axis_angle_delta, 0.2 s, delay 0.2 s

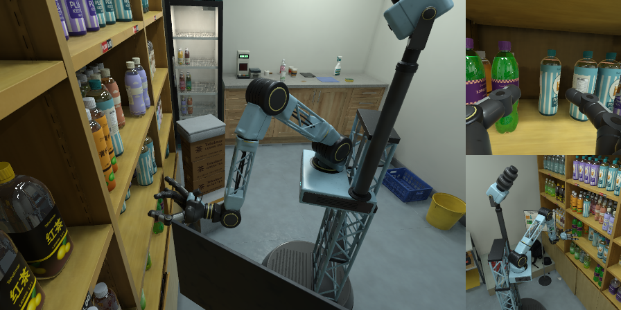R 701 503 1161, 95 26 16, 26 -96 0, 65, tips 0 -45 175, 30 124 157, 0 43 178, -30 125 157. Base. Camera 274 1145 1832, 19 -83 -52, -97 -24 3

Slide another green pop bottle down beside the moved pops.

position: -0.4 7.1 6.5; rotation: 0.07 -0.24 0.97 8.9; thumb: 0.0 0.0 0.0; index: 0.0 -0.1 0.0; middle: 0.0 0.0 0.0; ring: 0.0 0.0 0.0
base: 0.0 0.0 0.0
